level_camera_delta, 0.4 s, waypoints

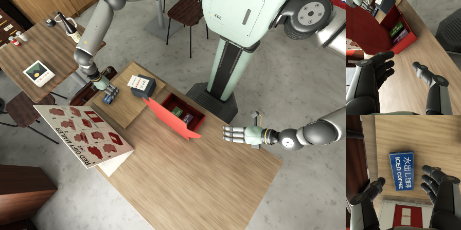R -450 839 489, -1 100 -3, 90 -1 -43, 83, tips 0 -51 145, 23 49 147, 0 49 147, -23 49 147. L 217 721 195, -67 67 32, 74 61 29, 40, tips 0 30 145, 23 -28 147, 0 -28 146, -23 -28 147. Base. Camera 894, -6 93 36, 100 6 0

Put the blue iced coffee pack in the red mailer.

R500533501503500500501t500500500i500500500m500501500r500500500 L501499501500500500499t500500500i500500500m500500500r500500500 B500500500
